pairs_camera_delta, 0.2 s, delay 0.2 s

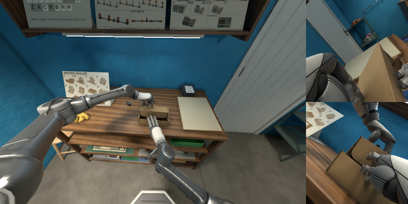R -4 214 734, -16 21 97, -23 -96 17, 39, tips 30 105 101, 29 155 104, 6 165 110, -19 155 107. L -12 34 789, 34 64 69, -93 35 12, 0, tips 22 -47 87, 18 -53 135, 7 -47 81, -11 -43 72. Base. Head 1 43. Camera 1506, 0 -73 -69

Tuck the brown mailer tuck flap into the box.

R: position x=+0 y=+6 z=+3 rotation rx=-1.0 ry=+0.2 rz=+0.3 grip=-1 thumb thumb_x=-1 thumb_y=+0 thumb_z=+0 index index_x=+0 index_y=-1 index_z=+1 middle middle_x=-4 middle_y=-2 middle_z=+2 ring ring_x=+0 ring_y=+2 ring_z=-3 | L: position x=+0 y=+8 z=+2 rotation rx=-0.1 ry=+0.4 rz=+0.3 thumb thumb_x=+0 thumb_y=+0 thumb_z=+0 index index_x=+1 index_y=+5 index_z=-2 middle middle_x=+0 middle_y=+0 middle_z=+0 ring ring_x=+0 ring_y=+0 ring_z=+0 | base forward=+0 left=+0 turn_left=+0.0 | head pan=-0.1 tilt=+0.0
